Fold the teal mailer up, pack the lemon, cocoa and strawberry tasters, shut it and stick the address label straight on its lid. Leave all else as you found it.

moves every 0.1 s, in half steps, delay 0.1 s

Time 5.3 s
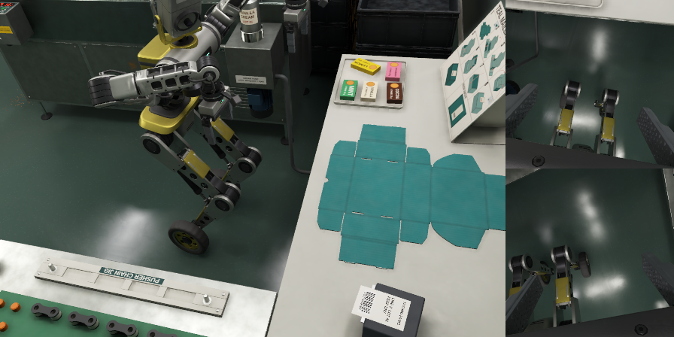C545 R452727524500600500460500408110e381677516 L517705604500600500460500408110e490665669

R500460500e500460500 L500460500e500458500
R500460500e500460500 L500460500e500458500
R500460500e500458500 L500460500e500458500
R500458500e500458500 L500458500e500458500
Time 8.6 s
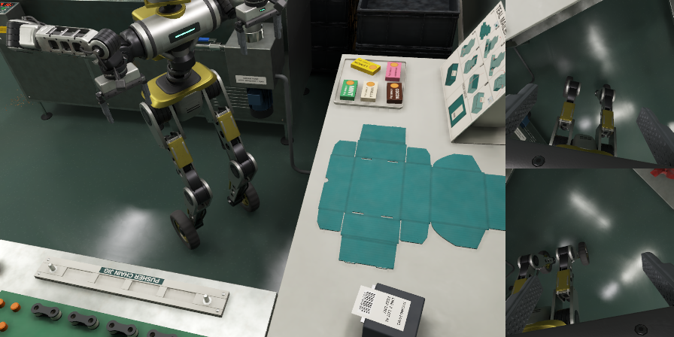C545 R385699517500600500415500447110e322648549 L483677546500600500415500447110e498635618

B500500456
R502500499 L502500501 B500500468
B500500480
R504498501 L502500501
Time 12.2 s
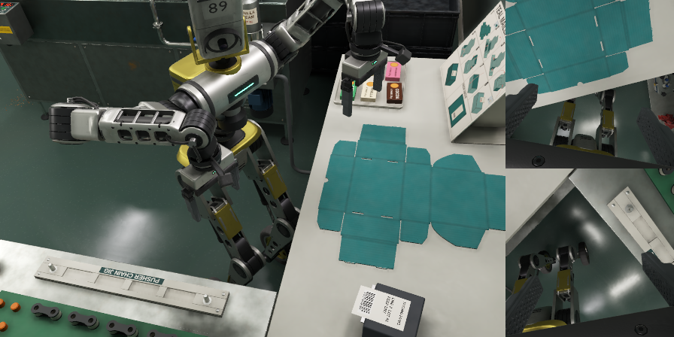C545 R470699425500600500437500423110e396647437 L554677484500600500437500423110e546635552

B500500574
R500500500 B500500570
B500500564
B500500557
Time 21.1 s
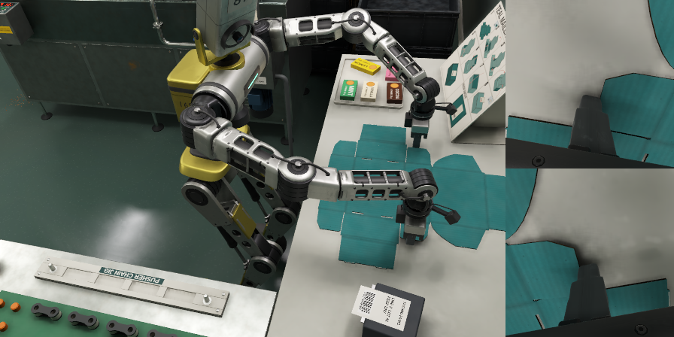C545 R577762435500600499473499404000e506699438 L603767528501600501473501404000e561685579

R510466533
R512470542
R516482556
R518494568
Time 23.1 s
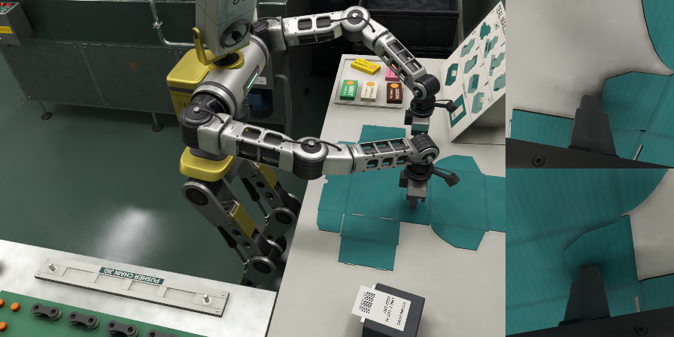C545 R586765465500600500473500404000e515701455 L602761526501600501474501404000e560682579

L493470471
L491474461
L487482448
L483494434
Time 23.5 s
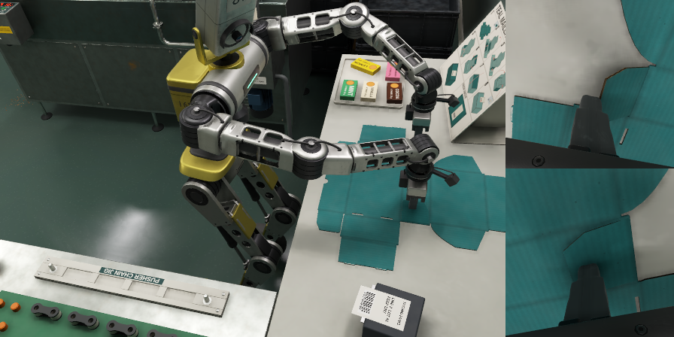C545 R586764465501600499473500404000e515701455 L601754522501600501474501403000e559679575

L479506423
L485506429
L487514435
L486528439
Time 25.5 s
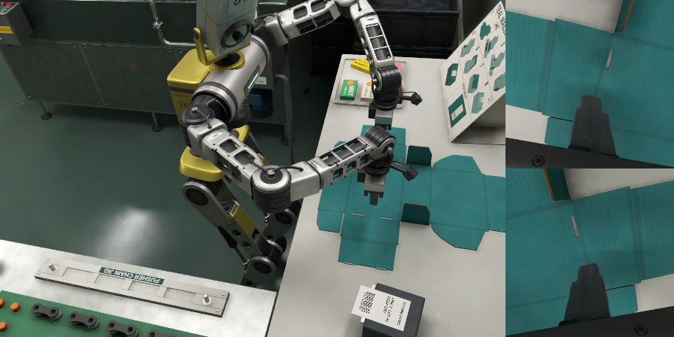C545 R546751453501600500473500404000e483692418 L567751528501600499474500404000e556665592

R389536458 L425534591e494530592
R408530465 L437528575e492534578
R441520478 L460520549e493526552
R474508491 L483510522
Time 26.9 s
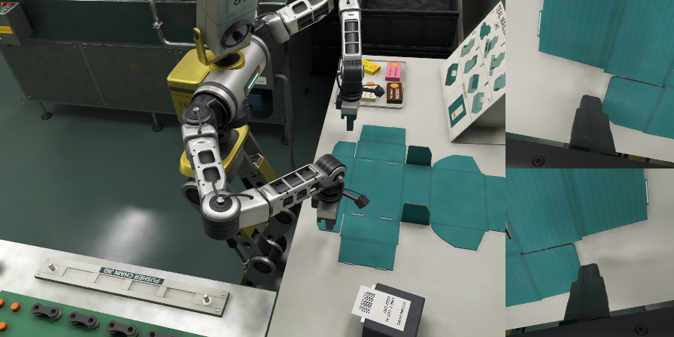C545 R526757446500600500473500404000e464694410 L553758545500600500473500404000e555672610

R498542499 L496540487500502500500
R498546499 L497546488
R500538500 L498538494e509528489
R502522506 L499522496e506526498
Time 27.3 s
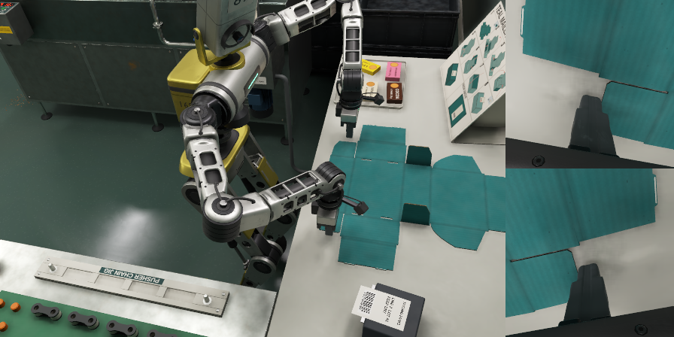C545 R526766446500600500473500404000e464698410 L553766542500600500473500404000e557677605

R503506510 L500506494e504518499
R503502512 L499502490e503510497
R503500512 L499502488
R503496510
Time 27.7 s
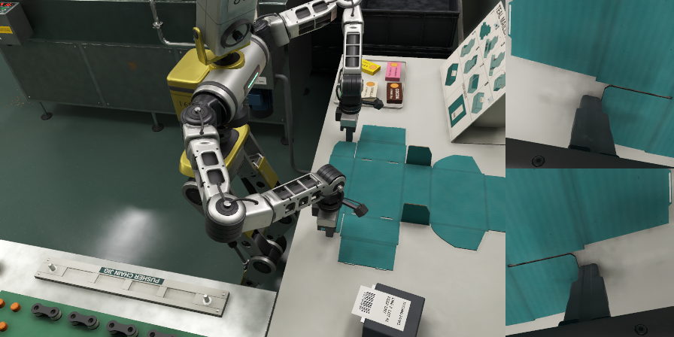C545 R526767447500600500473500404000e466698411 L553767541500600500473500404000e558679605

R503490510 L498502492
R503478510
R504470513
R505466517
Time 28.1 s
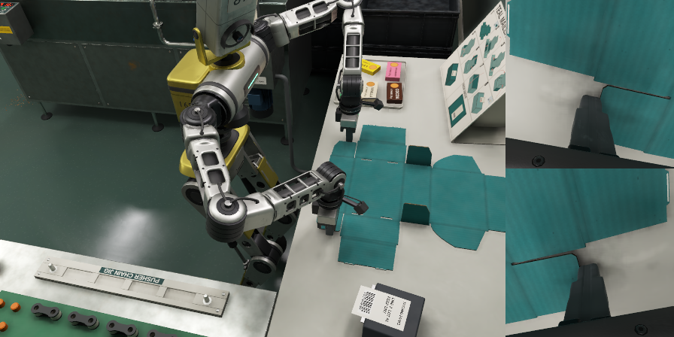C545 R526763448500600499473499404000e466697411 L553767541501600501473501404000e558679605

R507466523
R509468531
R512472540e528484509
R515482552
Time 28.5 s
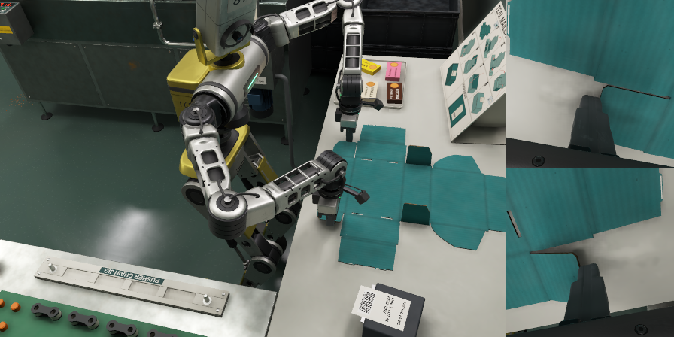C545 R527755452500600498473498404000e469694412 L553767541501600501473502404000e558679604

R519492565
R521506577
R520502567
R517512564
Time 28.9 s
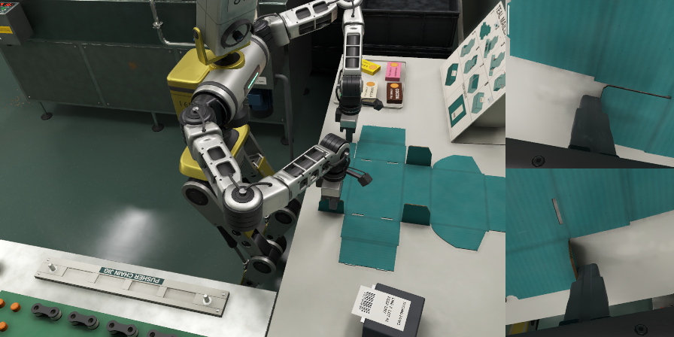C545 R531755466500600500473500404000e480694416 L552767541500600500473501404000e558679604

R518526559
R514538548
R510544535
R506544521
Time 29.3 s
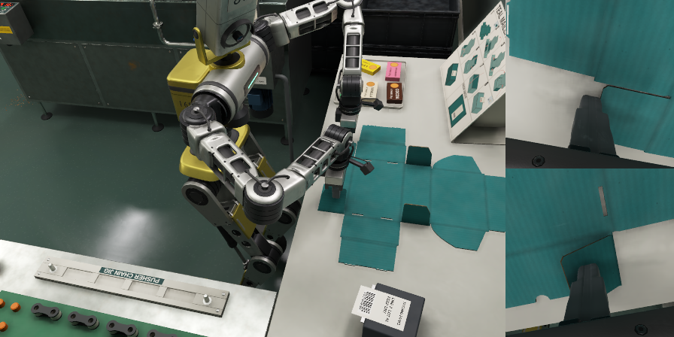C545 R534762477500600500473500404000e489699422 L552767541500600500473500404000e558679604

R503536510e512514511
R501522504e506502505 L500502494
Re503506503 L500502492
L499498490
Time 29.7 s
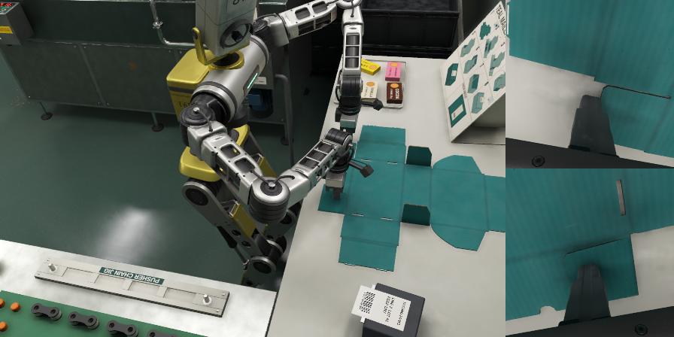C545 R535765478500600499473500404000e490699423 L552767541501600501473501404000e558679604

L499490490
L499478488
L498470486
L496466480
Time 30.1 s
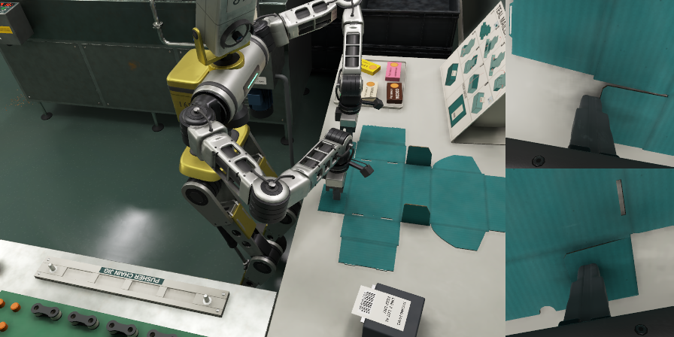C545 R535765478500600499473499404000e490699423 L552763540501600501473501404000e558677604

L496466478
L493466469
L491470461
L487480448
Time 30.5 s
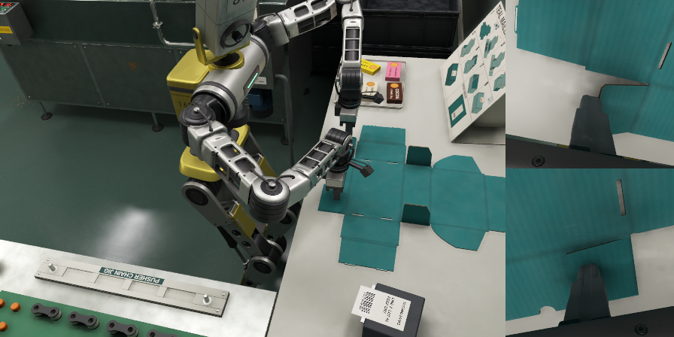C545 R535765478500600499473499404000e490699423 L551756536501600502473502404000e558674601

L483492434
L479506421e509498431
L483504430
L485512436
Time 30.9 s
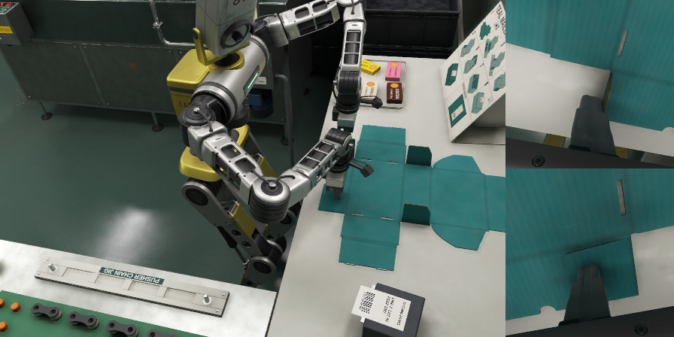C545 R535765478501600500473500404000e490699423 L547755522500600500473501404000e559673587

L486526439
L487538450
L491544463
L496544480
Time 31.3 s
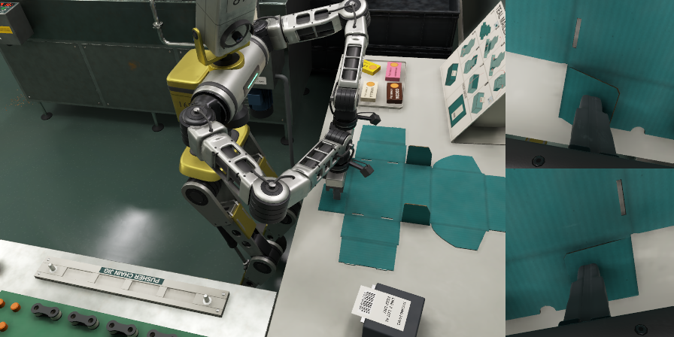C545 R535765478501600500473500404000e490699423 L544761512500600500473500404000e559678575

R500512500 L500530492
R499478498 L502480501
R498436492 L505438509e496460522
R494410479 L509410522e494444542
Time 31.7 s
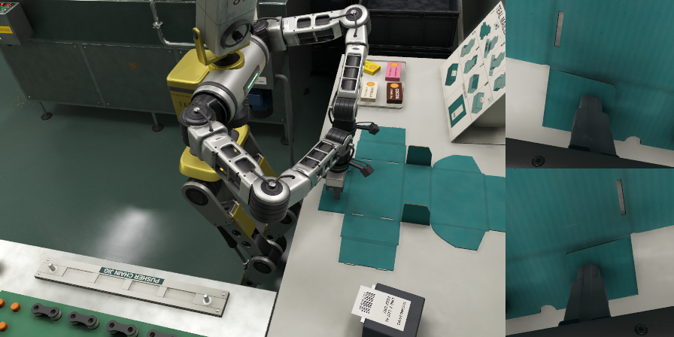C545 R535759478500600500473500404000e489696422 L544759511500600500473500404000e559676576

R489416470 L508416533e492450550
R493450477 L505452524e495474533
L502484508
hold
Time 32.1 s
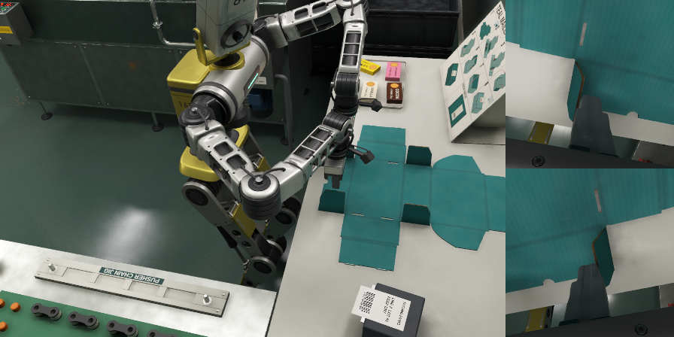C545 R533747473500600500473500404000e485691419 L545747516500600499473500404000e558669583

hold
hold
hold
hold
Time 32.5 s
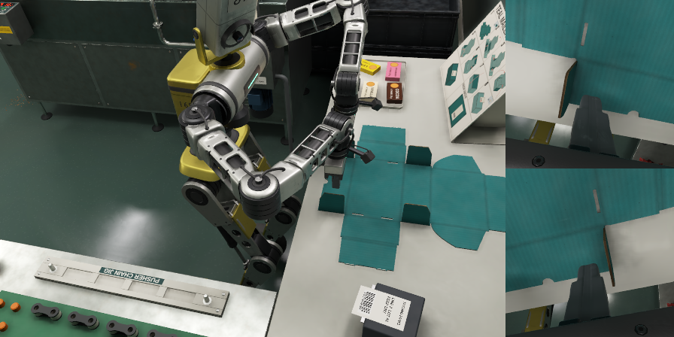C545 R533747473500600500473500404000e485691419 L545747516500600500473500404000e558669583

R496498528500476500540 L542494494500486500540
R492494559500452500540 L586486487500470500540
R490494580500434500540 L620484481500454500540
R487494591500424500515 L634484479500440500540
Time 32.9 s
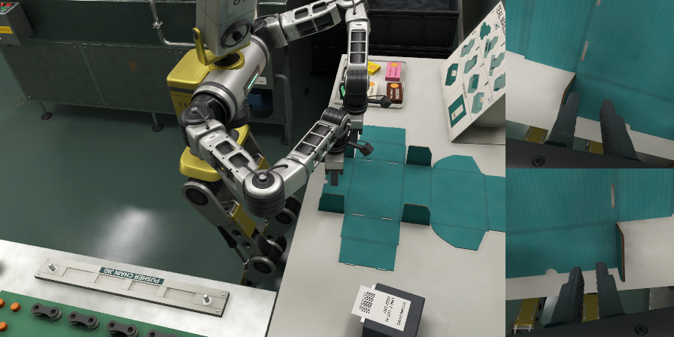C545 R532746482500600500497500400040e492691424 L558745514500600500488500401049e558671583

R482496595500422500500e560492553 L618490482500426500536e499508469
R480498594500420500500 L592500487500416500500e499508467
R474506587500420500500 L574504489499414498500e499510467
R469514584500422500500 L567508488499414498500e498512465
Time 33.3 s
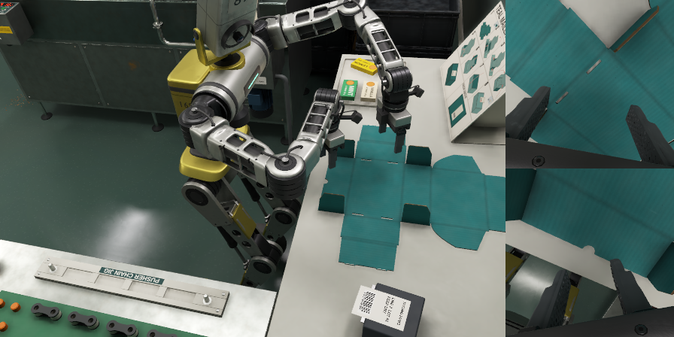C545 R528745502500600500554500416046e504690436 L581743510499600500543500410085e558673576

R469522584500422500500 L566508489499414498500
R477524584500424500500 L562508490500416500500
R499528580502438501500 L554508492500426500500
R519526570502456501500 L544506493499442498500
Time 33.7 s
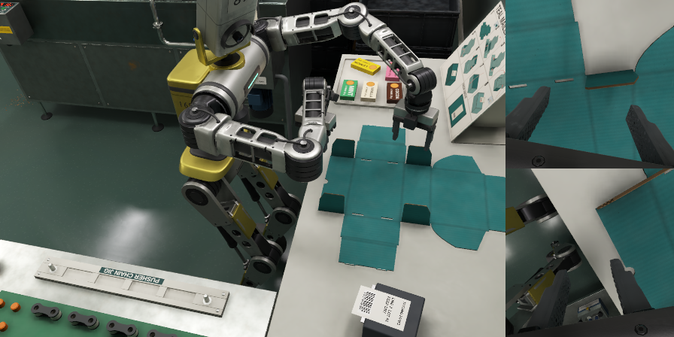C545 R523750520500600499591500459046e514693451 L595745508499600500589501454085e557678567

R517516543500478500500 L526502496499468498500
R506506515
hold
R501500498502500499500
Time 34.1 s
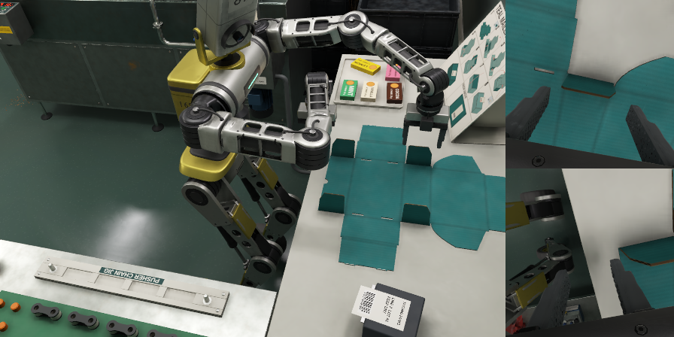C545 R526753528500600499596500473046e516694457 L599746507500600500596500473085e557679564

hold
hold
R502510501 L501524502
R507518502 L500548506500498500500
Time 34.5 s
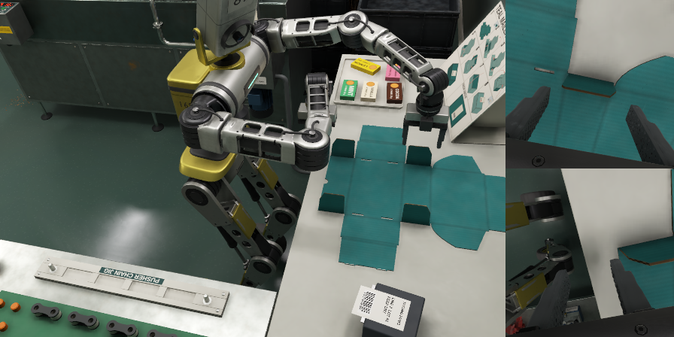C545 R526753528500600500596500473046e516695457 L600746507500600500596500472085e557680564

R510518499 L497554505
R512514497 L497542503
R510508497 L494526502
R508500498 L492510502
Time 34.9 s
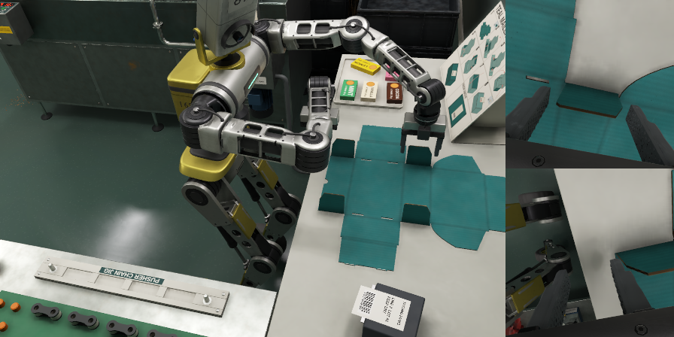C545 R528757528500600500596500473046e516696457 L599756508500600500596500473085e558684565

R510494497 L490496503
R513488496 L488488503
R517484495 L483486505
R521484494 L479484506
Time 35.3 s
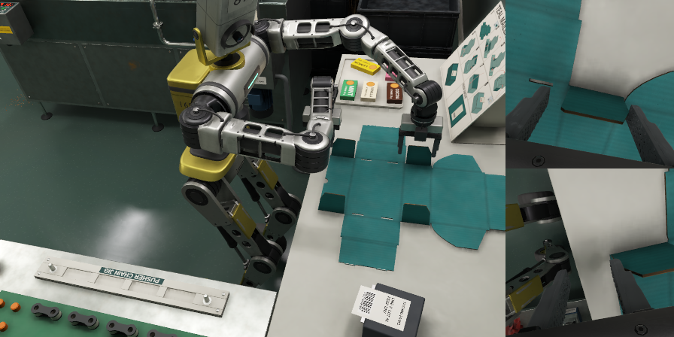C545 R530755527499600500596501473045e516695456 L597755509501600499596499474086e558682568

R525482493 L475482505
R531480493499500496500 L470484505
R537482491497500488500 L465484508
R542488488494500479500 L461486509
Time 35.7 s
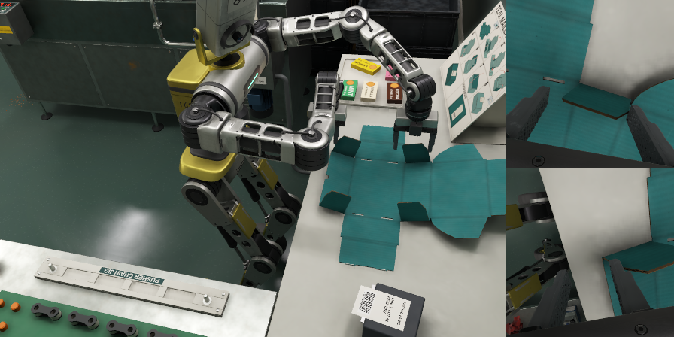C545 R534751526500600500596500474044e516693457 L593750510502600499596498474087e559677572

R548496486493502469500 L459490510e497474518
R552502485491502461500 L459496510e498478513
R559510480486500454500 L464500511e500490515
R563514479485500450500 L467504510e500494513
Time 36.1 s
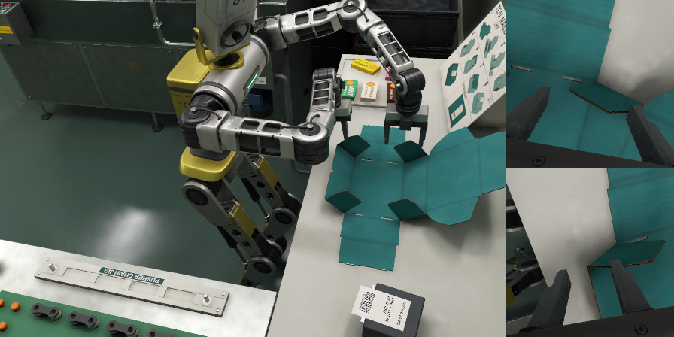C545 R543748524525597494593474474045e516688457 L586747512502600499596497474086e558672577

R553518482486502452500 L471506509
R542522486488500460500e506494519 L475508507
R531524491491500469500e506502519 L483510505
R521526492494500479500 L487510504
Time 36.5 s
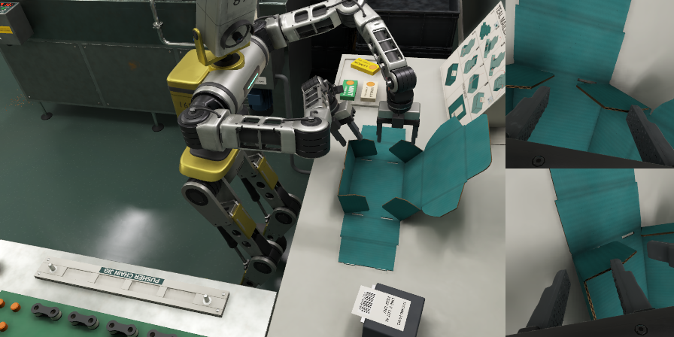C545 R554751521556581485578442478046e517686460 L582746513502600499596497474086e558670579

R509528495497500490500 L488512503
R503528497 L490512503
R498526499
hold
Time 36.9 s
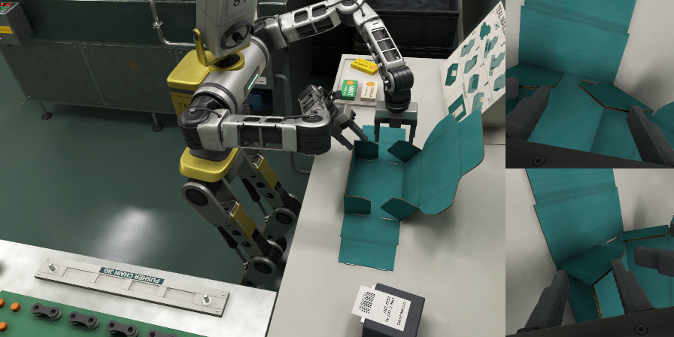C545 R557752520565574482571433480048e518688461 L581746513502600499596497474086e558670579

hold
R487522500499500504500 L492512502504502505481
R485522500501500502500 L488514503
L476516505
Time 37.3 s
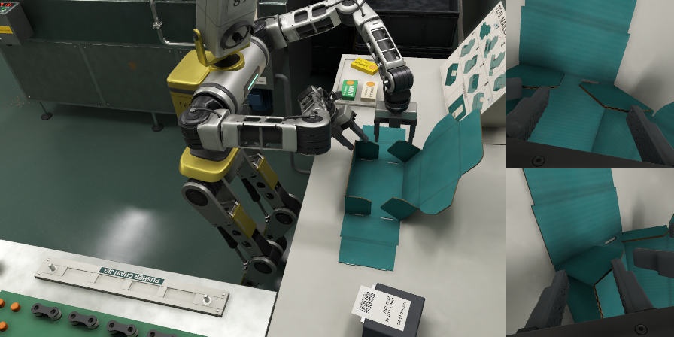C545 R557752520567572482569430480048e518688462 L580746513502600499596498473067e558670579

R490524501500500508500 L469520509
L472526510
L480530510
L490532507
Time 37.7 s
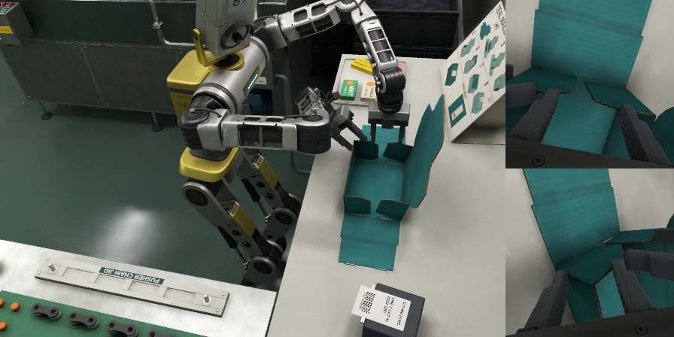C545 R556752520568571481568430480048e518688462 L575747514502600499596498473066e557669581

L497532505
L497534505
hold
hold
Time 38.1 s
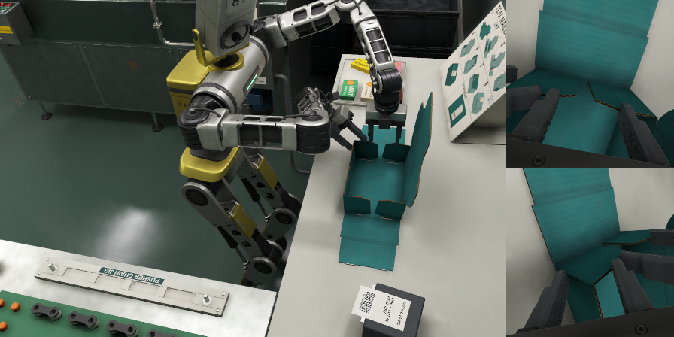C545 R556752520568571481568430480048e518688462 L574748515502600499596497473065e558669581

R478494496501500512464 L497534505502500506489
R464464484504504513500
R463454438515526514500
R471460388524548516500e455482398
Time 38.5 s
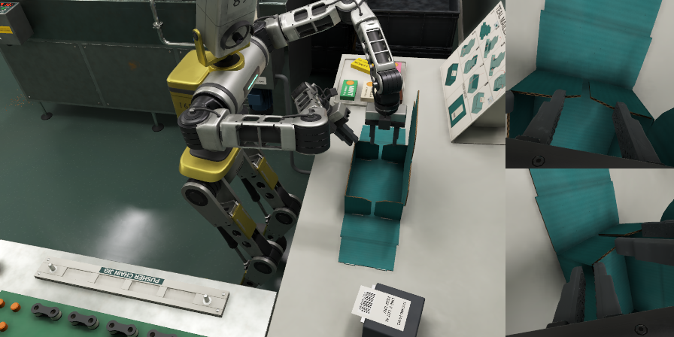C545 R550746514562576479570435471012e515685456 L574748515501600498596498473053e558670582

R480472356530562518500e434490376
R482482347533568519500e417500374
R483490344533568519500e403504383
R484494346531568520500
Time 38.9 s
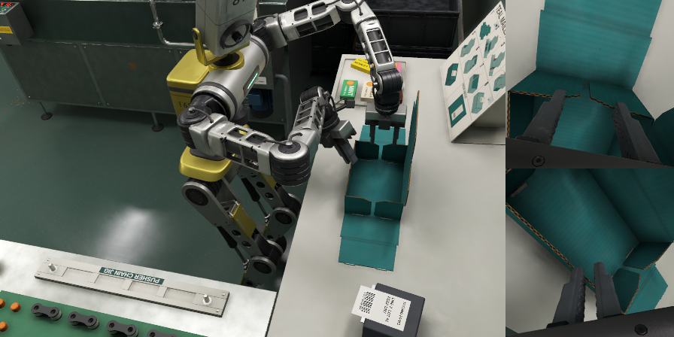C545 R546741482539589475553456427012e498684429 L574748515501600498596498473053e558669582

R488506347530566518500
R493522350528562517500
R498538352526558517500
R502550358525554515500
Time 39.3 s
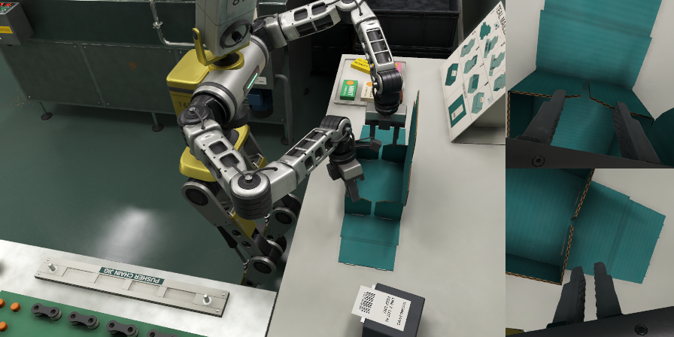C545 R543744449516597483516480403012e477689415 L574748515501600498596498473053e558669582

R505560361523552514500e457522481
R506562367520548513500e479516492
R508554385518542511500
R506544408515532508500
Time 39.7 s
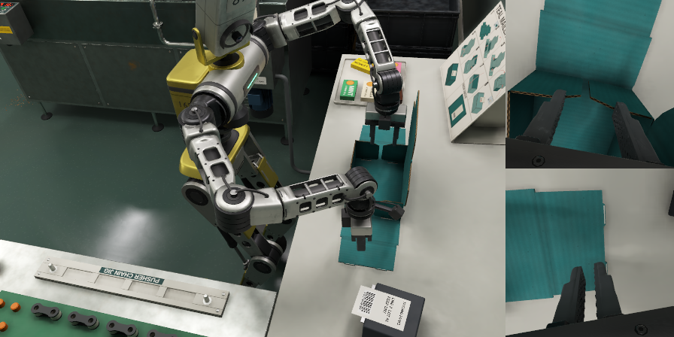C545 R544758418501600498478498402012e472694413 L574748515501600498596498473053e558669582

R506526450507518504500
R504510484
hold
hold
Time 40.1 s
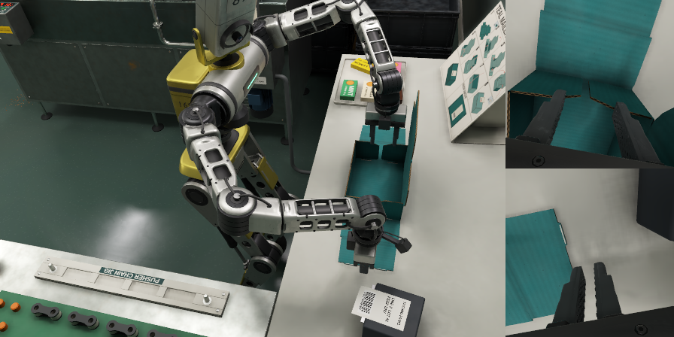C545 R544760414500600500473500404012e472695413 L574748515501600498596498473053e558669581

hold
hold
R504502501
R506504500
hold
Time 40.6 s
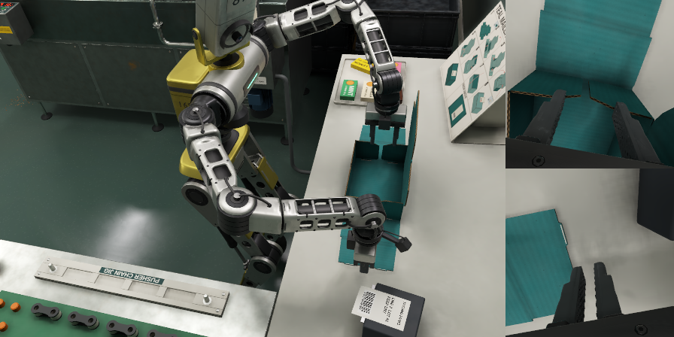C545 R544760414500600500473500404012e473695413 L574748515501600498596498473053e558669581

hold
hold
R504522499
R504540499
R502540499
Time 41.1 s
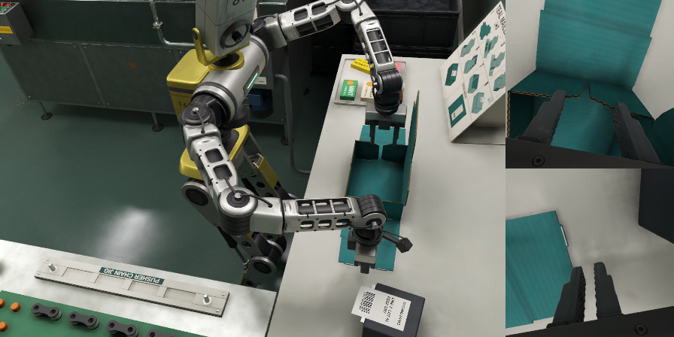C545 R544763414500600500473500404012e474697413 L574748515501600498596498473053e558669581

R502528501
R504516507
R507506510
R508504514
